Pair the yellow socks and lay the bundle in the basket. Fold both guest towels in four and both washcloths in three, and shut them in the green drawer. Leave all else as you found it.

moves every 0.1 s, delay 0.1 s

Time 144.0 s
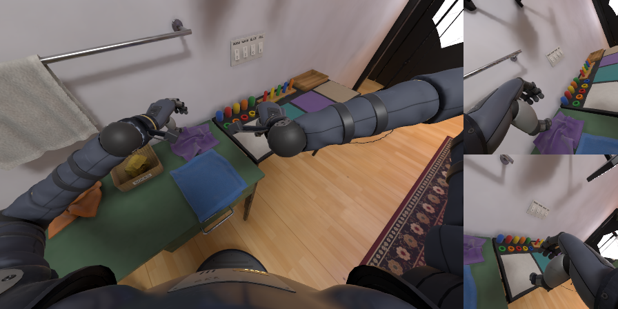C552 R521583346490587549508452587046t515516624i521577625m504578625r487578621l473579609e601527296 L457583350520582553493555417046t515484624i521423625m504422625r487422622l473420610e381593269 E500552

R519486515507494501500 L516484507502495499500
R516487513505495501500e523500480 L514487506502496499500
R512490510504496501500 L511490505501497499500
R509493508503497501500 L508493504
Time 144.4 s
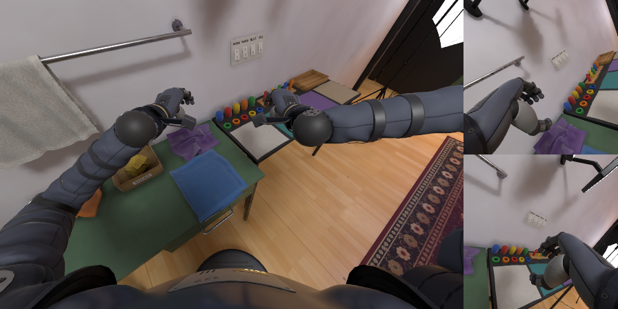C552 R528577352485583554502445584046t515516624i521577625m504578625r487578621l473579609e609528289 L462577353518581556498557418046t515484624i521423625m504422625r487422622l473420610e388595277 E500552

R506495505502498501500 L505496502500498500500
R503496503502499500500 L503497501
R501499501501499500500
R500500500
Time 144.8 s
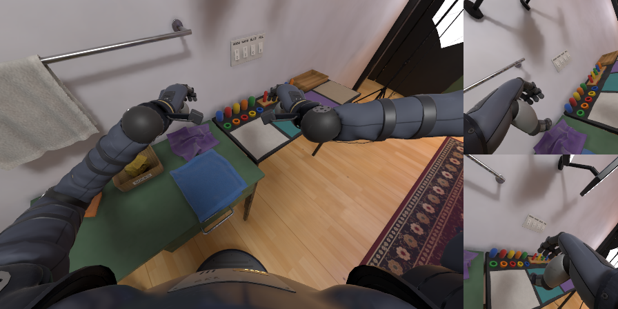C552 R530576354482581556499443582046t515516624i521577625m504578625r487578621l473579609e614529285 L465575354517581556500557418046t515484624i521423625m504422625r487422622l473420610e393595282 E500552

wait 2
L500500500
Rt500502500i500499500m500499500r500498500l500498500 Lt500498500i500501500m500501500r500502500
R499501499t500505500i500496500m500495500r500495500l500495500 L500501500t500495500i500504500m500505500r500505500l500503500
R498503498499499500500 L500503501500499500500i500504500
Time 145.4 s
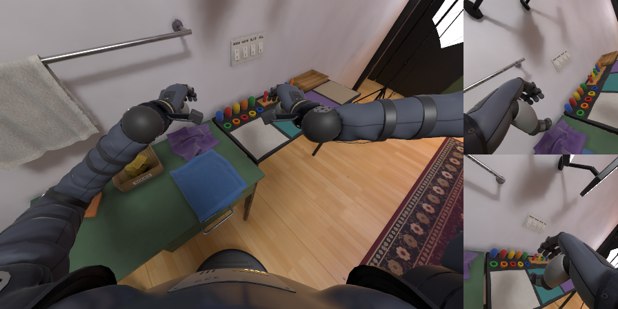C552 R530576354482581556499443582045t515517624i521577625m504577625r487577622l473578609e614530285 L465576354517581556500557418045t515483624i521423625m504423625r487423622l473420610e393595282 E500552

R497507497498498499500t499500500i500499500m500499500 L501508503498497500500t500495500i500502500m500501500l500504500
R496512496497497498500t500510499i500496500m500498500 L502512504497496501500t500501500m500501500l500499500
R495518494496496498500t500499500i500501500m500500501 L502517505496494501500t501494499i500503500m500502500l500502500
R493522492495495498500t501510498i500495499m500496499e498503504 L503521507494493501500t500501500i500500501m500501500l500499500
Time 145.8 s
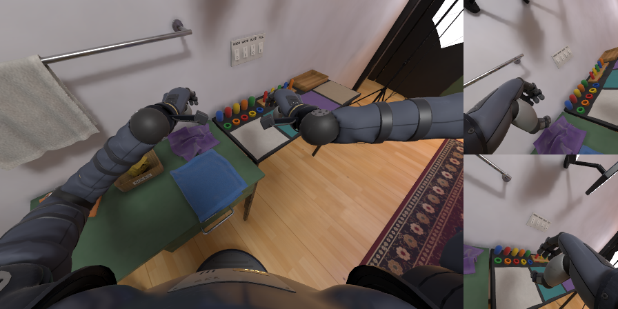C552 R528581352482583552494446584033t515524624i521573625m504573625r487573621l473575609e613531286 L465581355513583554505554416036t515478624i521427625m504427625r487427622l473423610e396597283 E500552

R491525491494494497500t500497500i500500501m500499500e495502506 L504525508493492502500t500495500i500502500m500501500l500502500
R490527490494493497500i500500501e494505507 L504527509493491502500t500502501i500499500
R490529490494493497500e496506507 L504528510493490502500i500500499
R491529490493493497500m500501500 L504528510492490502500t500503500
